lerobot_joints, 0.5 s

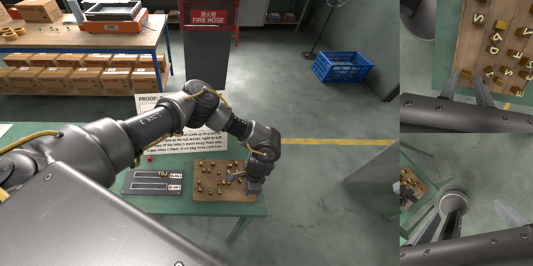R joints -35 145 34 124 -53 27 165, 441 -318 395, 0 0 -100, 0 -100 0, 110. L joints 76 -3 -113 79 -66 -10 108, 462 5 47, 0 0 -100, 90 44 0, 33. Torso joints 912. Base. Head 28 50. Camera 118 36 743, 57 30 -77, 47 -88 0
{"right_j1.pos": -34.5, "right_j2.pos": 144.8, "right_j3.pos": 34.0, "right_j4.pos": 123.6, "right_j5.pos": -52.6, "right_j6.pos": 26.6, "right_j7.pos": 165.3, "right_grip.pos": 100, "left_j1.pos": 75.7, "left_j2.pos": -2.6, "left_j3.pos": -112.9, "left_j4.pos": 78.7, "left_j5.pos": -65.6, "left_j6.pos": -9.7, "left_j7.pos": 108.0, "left_grip.pos": 30, "t1.pos": 911.6, "forward.pos": 0.0, "left.pos": 0.0, "turn_left.pos": 0.0, "pan.pos": 27.9, "tilt.pos": 49.9}

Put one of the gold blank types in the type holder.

{"right_j1.pos": -34.5, "right_j2.pos": 144.8, "right_j3.pos": 34.0, "right_j4.pos": 123.6, "right_j5.pos": -52.6, "right_j6.pos": 26.6, "right_j7.pos": 165.3, "right_grip.pos": 100, "left_j1.pos": 73.6, "left_j2.pos": -3.3, "left_j3.pos": -114.4, "left_j4.pos": 75.5, "left_j5.pos": -63.5, "left_j6.pos": -10.1, "left_j7.pos": 103.9, "left_grip.pos": 30, "t1.pos": 911.6, "forward.pos": 0.0, "left.pos": 0.0, "turn_left.pos": 0.0, "pan.pos": 27.8, "tilt.pos": 49.9}
